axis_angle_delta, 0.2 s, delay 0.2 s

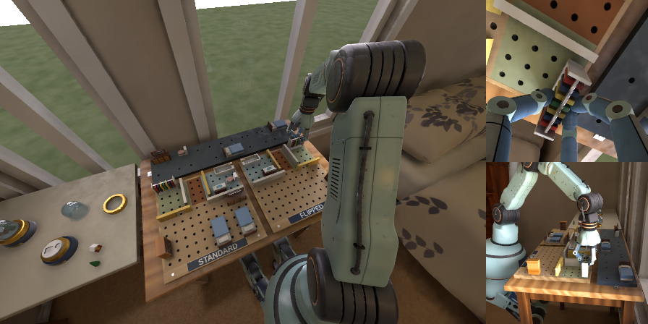R 435 -297 55, -3 3 -100, 100 -8 -3, 14, tips 0 -25 147, 8 7 143, -6 7 143. Base. Camera 48 177 602, 54 -27 -80, -44 -90 0

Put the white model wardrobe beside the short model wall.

position: 0.0 0.0 -0.3; gripper: 1.2; thumb: 0.0 -0.1 0.0; index: 0.1 0.0 0.0; middle: -0.1 0.0 0.0
